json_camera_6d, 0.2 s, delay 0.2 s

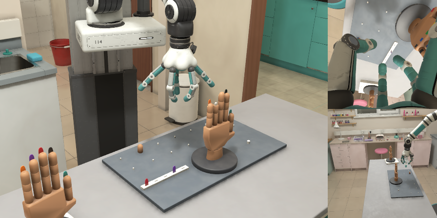R 46 -45 1195, 0 92 40, 15 40 -91, 44, tips 0 -30 146, 112 -36 130, 18 24 146, -17 24 147, -111 -36 130. Base. Camera 685, 1 -90 -43
{"arm": {"position": [0.046, -0.045, 1.195], "rotation": [0.988, -0.058, 0.143, 0.154, 0.396, -0.905], "gripper": 0.044, "thumb": [0.000, -0.030, 0.146], "index": [0.112, -0.036, 0.130], "middle": [0.018, 0.024, 0.146], "ring": [-0.017, 0.024, 0.147], "little": [-0.111, -0.036, 0.130]}, "base": [0.000, 0.000, 0.000]}

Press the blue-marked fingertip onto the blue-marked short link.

{"arm": {"position": [-0.061, 0.033, 1.228], "rotation": [0.998, 0.036, -0.056, -0.066, 0.424, -0.903], "gripper": 0.045, "thumb": [0.000, -0.030, 0.146], "index": [0.113, -0.036, 0.129], "middle": [0.019, 0.025, 0.146], "ring": [-0.018, 0.025, 0.147], "little": [-0.112, -0.037, 0.129]}, "base": [0.000, 0.000, 0.000]}
